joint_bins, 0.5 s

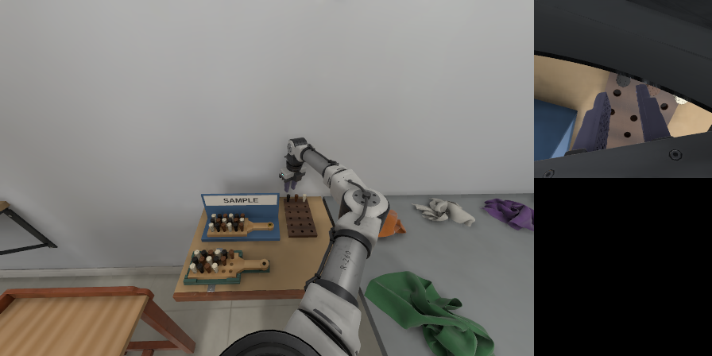R joints 39 94 -95 63 97 -82 -10, 900 -77 107, 7 5 -100, 56 -83 0, 28. Torso joints 642. Base. Camera 257 4 648, 80 3 -60, 4 -100 0

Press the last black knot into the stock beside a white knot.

128 122 124 128 125 135 128 65 127 128 128 128
